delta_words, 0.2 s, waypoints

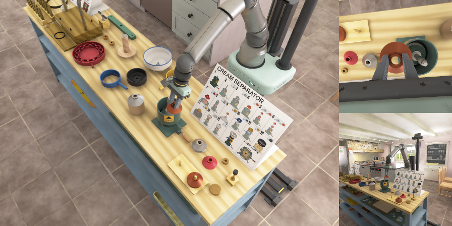R 23 994 810, -20 97 -16, -61 0 79, 27. Base. Camera 2049, 0 80 60, 100 0 0

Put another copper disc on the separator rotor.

R left 16 up 10 away 44 tipaway 0 close 27 B500500500
